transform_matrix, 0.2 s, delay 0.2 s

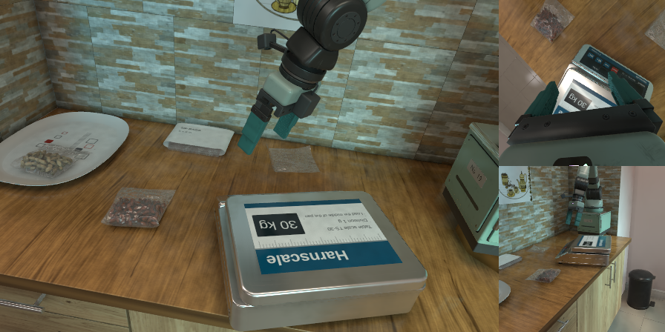R 91 -548 1056, -10 -31 -95, -86 51 -7, 94. Camera 641 -520 1344, -84 -8 -54, -15 99 9
matrix: -0.507 -0.856 -0.104 0.091 -0.802 0.512 -0.308 -0.548 0.317 -0.073 -0.946 1.056; gripper: 0.094

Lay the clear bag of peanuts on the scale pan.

matrix: -0.246 -0.967 -0.058 0.090 -0.886 0.249 -0.392 -0.637 0.393 -0.045 -0.918 1.028
